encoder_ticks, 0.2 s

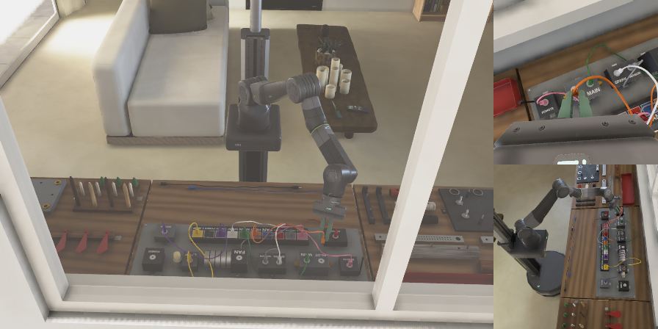R joints -29 68 46 -30 48 63, 809 258 155, 48 -16 -86, -30 -95 0, 11. Torso joints 524. Base. Camera 1991 12 1422, -78 -2 -63, -3 100 0
1717,2820,2573,1708,2597,2770,11,524,0,0,2048

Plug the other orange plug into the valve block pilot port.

1721,2859,2584,1639,2521,2812,0,524,0,0,2048
